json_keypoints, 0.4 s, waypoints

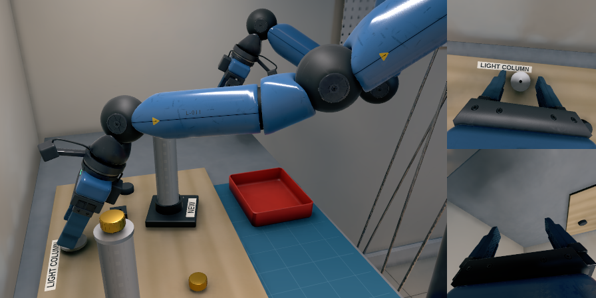R 473 -312 125, 47 -4 -88, 9 100 0, 94. L 769 117 49, 49 5 -87, 9 -100 -1, 63. Base. Camera 563 737 484, -9 -90 -43, -100 10 0
{"right": {"points": [416.5, -307.8, 230.5, 467.7, -369.2, 124.4, 477.5, -255.6, 124.7]}, "left": {"points": [709.5, 111.1, 153.2, 772.5, 75.7, 48.9, 765.2, 158.2, 49.3]}, "base": [0.0, 0.0, 0.000]}

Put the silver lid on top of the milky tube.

{"right": {"points": [416.3, -307.9, 230.5, 467.5, -369.3, 124.4, 477.3, -255.7, 124.7]}, "left": {"points": [712.1, 112.1, 132.6, 774.7, 75.3, 28.5, 768.0, 157.9, 28.2]}, "base": [-0.1, -0.1, 0.000]}
